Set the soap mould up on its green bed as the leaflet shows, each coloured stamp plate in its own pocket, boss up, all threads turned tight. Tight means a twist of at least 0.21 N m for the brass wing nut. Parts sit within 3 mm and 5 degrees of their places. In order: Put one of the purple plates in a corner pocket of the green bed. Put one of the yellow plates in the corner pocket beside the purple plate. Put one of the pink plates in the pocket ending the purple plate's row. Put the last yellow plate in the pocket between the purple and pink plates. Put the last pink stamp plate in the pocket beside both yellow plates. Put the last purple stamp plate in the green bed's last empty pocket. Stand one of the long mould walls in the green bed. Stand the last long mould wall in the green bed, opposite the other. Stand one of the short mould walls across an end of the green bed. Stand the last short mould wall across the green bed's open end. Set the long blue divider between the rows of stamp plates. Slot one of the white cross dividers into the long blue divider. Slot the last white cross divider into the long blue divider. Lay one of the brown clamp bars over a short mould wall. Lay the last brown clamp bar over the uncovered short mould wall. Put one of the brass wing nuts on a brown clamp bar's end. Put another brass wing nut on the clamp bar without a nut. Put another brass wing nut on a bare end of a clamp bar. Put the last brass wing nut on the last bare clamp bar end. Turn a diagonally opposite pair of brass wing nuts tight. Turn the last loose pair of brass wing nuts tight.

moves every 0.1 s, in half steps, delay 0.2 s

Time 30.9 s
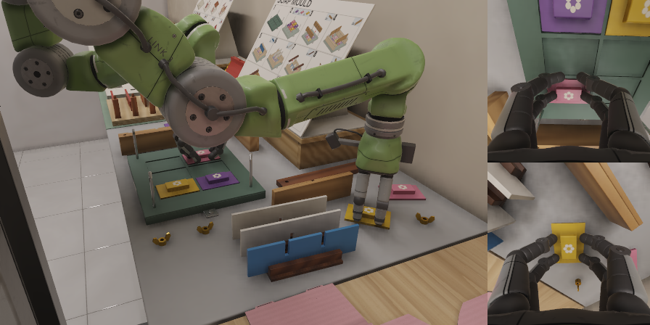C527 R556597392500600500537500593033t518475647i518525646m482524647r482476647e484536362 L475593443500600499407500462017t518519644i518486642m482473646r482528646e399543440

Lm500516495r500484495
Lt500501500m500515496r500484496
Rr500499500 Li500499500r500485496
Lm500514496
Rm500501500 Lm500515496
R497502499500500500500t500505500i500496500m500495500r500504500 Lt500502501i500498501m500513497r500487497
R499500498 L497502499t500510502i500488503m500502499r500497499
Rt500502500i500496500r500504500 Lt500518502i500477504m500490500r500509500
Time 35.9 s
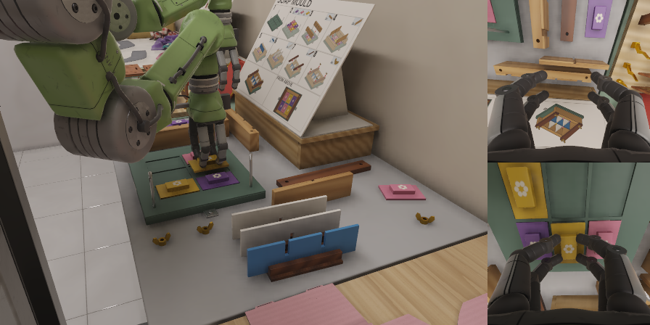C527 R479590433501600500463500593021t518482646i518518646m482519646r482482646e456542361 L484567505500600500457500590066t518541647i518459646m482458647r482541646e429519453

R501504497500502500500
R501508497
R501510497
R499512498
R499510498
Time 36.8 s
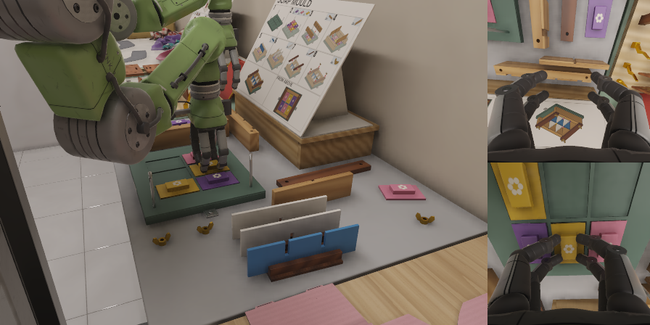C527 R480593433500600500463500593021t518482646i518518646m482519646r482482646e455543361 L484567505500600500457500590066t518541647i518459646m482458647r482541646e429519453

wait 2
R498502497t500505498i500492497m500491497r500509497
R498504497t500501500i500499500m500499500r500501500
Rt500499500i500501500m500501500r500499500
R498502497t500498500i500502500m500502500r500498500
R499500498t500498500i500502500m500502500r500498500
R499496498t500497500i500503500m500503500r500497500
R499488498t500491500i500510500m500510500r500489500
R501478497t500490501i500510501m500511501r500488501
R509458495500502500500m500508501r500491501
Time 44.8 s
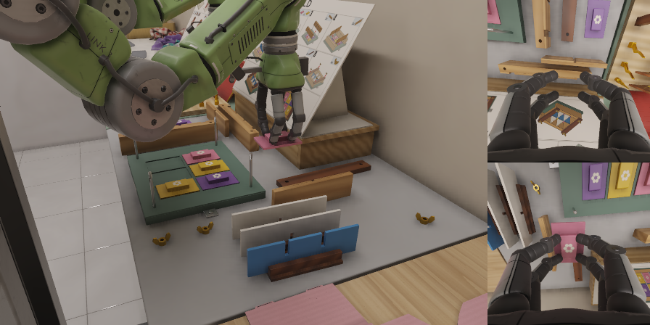C527 R513568413502600500468500595020t518482646i518518646m482519646r482482646e464534362 L484564505500600500457500590032t518524646i518476647m482476646r482524646e429517453

R481500499
hold
hold
hold
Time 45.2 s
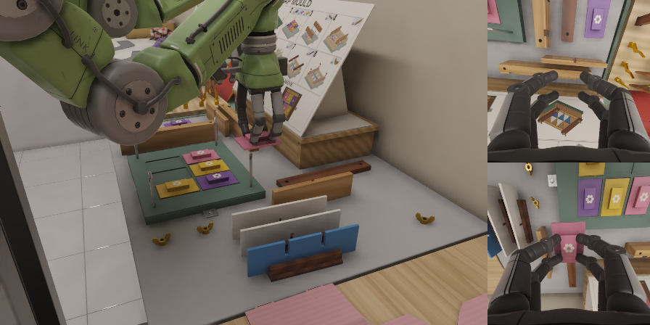C527 R506568413501600500464500593020t518482646i518518646m482519646r482482646e460534358 L484564505500600500457500590032t518524646i518476647m482476646r482524646e430517453

B497502500
B489508501
B477516501
B465524501
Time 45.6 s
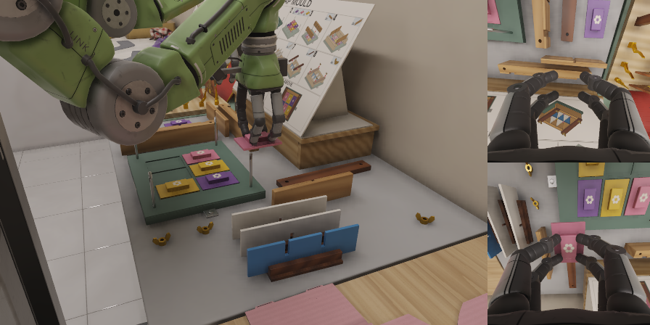C527 R505568414501600500464500593020t518482646i518518646m482519646r482482646e459534358 L484564505500600500457500590032t518524646i518476647m482476646r482524646e429517453

B456530502
B451534502
B450535502
B453533502
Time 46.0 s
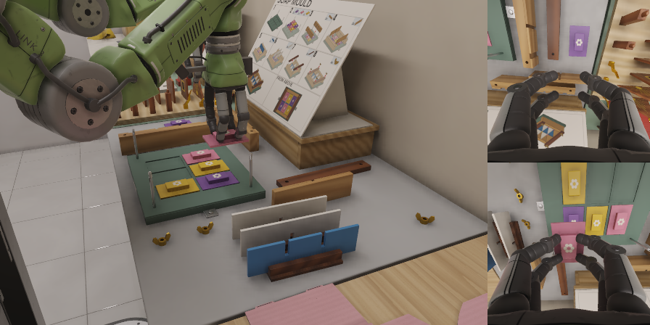C527 R487568418501600500463500593020t518482646i518518646m482519646r482482646e443534362 L465564510500600500456500590032t518524646i518476647m482476646r482524646e413517457

B460528502
B469521502
B480514501
R507502496
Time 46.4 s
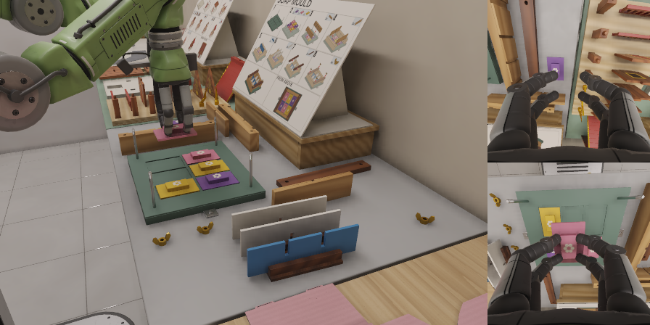C527 R463568425501600500463501593020t518482646i518518646m482519646r482482646e420534368 L440564516500600500456500590032t518524646i518476647m482476646r482524646e389518463

hold
hold
hold
hold
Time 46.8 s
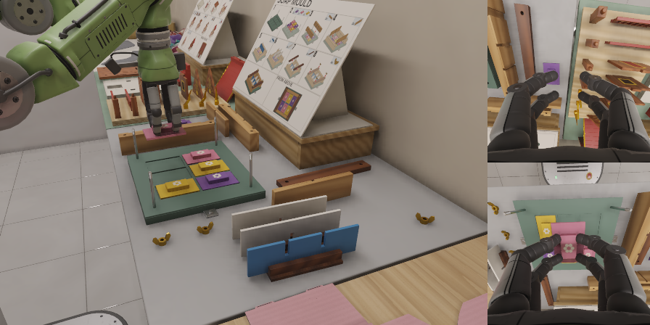C527 R460568425501600500463500593020t518482646i518518646m482519646r482482646e414534370 L437564516500600500456500590032t518524646i518476647m482476646r482524646e383517464

hold
hold
hold
hold
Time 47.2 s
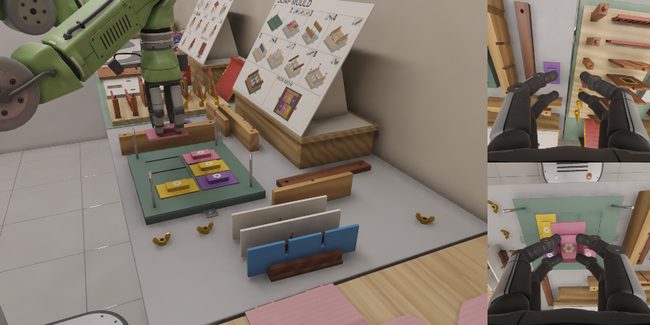C527 R460568426501600500463500593020t518482646i518518646m482519646r482482646e414534370 L437564517500600500456500590032t518524646i518476647m482476646r482524646e383517464

L504502495
R500508496 L511510491
R497520495 L522522483500502500500
R496542498e492516491 L542548469
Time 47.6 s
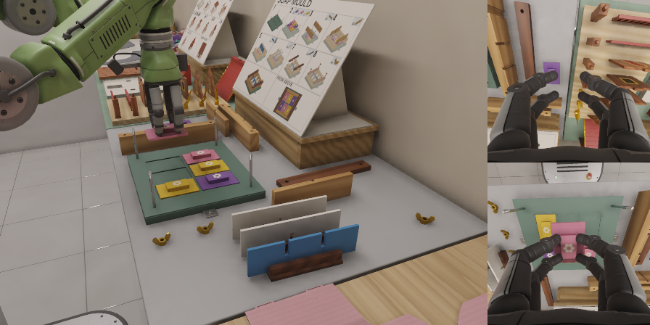C527 R460568426501600500463500593020t518482646i518518646m482519646r482482646e414534370 L438565516500600500456500590032t518524646i518476647m482476646r482524646e383518464

R497560499 L558568460502504499500
R499570498 L553580463
R499568498 L538576474
R499552498 L519558485
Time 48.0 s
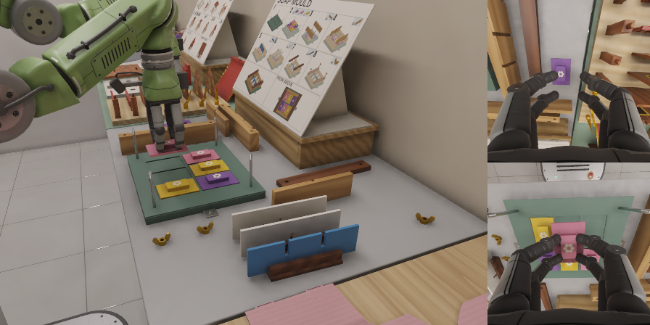C527 R460577425501600500463501593020t518482646i518518646m482519646r482482646e413537368 L446574511499600500457500590032t518524646i518476647m482476646r482524646e386523465

R497530499 L505536493
R496512498 L497516499
L496504500499500498500
Rm500481492
